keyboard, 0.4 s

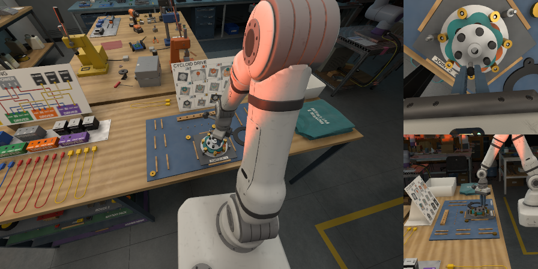R 92 619 438, 0 100 0, 46 0 89, 12. Base. Head -6 52. Camera 708, 0 79 62, 100 0 0

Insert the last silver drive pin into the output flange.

> d1 f12 x12
